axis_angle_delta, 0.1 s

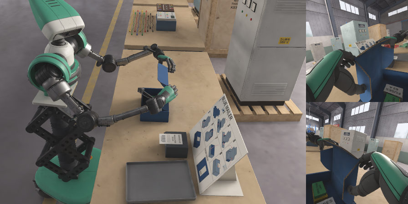R 620 -133 195, 6 75 -66, 66 47 59, 64, tips 14 9 125, 21 87 126, 4 88 125, -12 88 122, -27 89 109. L 625 119 195, 3 -75 -66, -64 49 -59, 65, tips 14 -9 124, 21 -88 125, 4 -89 125, -13 -88 121, -27 -90 109. Base. Camera 527 -1405 1012, 2 83 -56, 100 0 4

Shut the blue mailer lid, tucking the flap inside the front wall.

right position: -1.1 0.9 -0.6; rotation: 0.77 0.39 0.50 0.2; gripper: 5.7; thumb: 0.1 1.0 -0.1; index: 0.0 -0.5 0.0; middle: 0.0 -0.3 -0.1; ring: 0.0 -0.3 0.0; little: 0.0 -0.3 0.1
left position: -1.2 -0.9 -0.6; rotation: -0.62 0.43 -0.65 0.2; gripper: 5.3; thumb: 0.2 -1.2 -0.1; index: 0.0 0.7 0.0; middle: 0.0 0.5 0.0; ring: 0.0 0.4 0.0; little: 0.0 0.4 0.1
base: 0.0 0.0 0.0
